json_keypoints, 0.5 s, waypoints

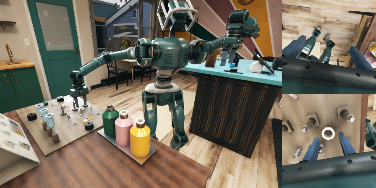R 30 -659 859, 0 0 -100, -57 82 0, 48. L 401 142 1194, 0 0 -100, 47 -88 0, 110. Base. Camera 984 -482 1307, -89 25 -38, 26 97 2
{"right": {"points": [29.7, -658.9, 979.3, 49.5, -687.0, 859.4, 10.3, -631.2, 859.2]}, "left": {"points": [400.7, 142.1, 1314.4, 431.0, 84.9, 1194.2, 370.2, 199.8, 1194.5]}, "base": [0.0, 0.0, 0.000]}

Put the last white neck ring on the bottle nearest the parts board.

{"right": {"points": [29.9, -660.9, 950.4, 49.6, -688.9, 830.5, 10.4, -633.1, 830.4]}, "left": {"points": [400.8, 141.8, 1314.1, 431.1, 84.7, 1194.0, 370.2, 199.6, 1194.3]}}
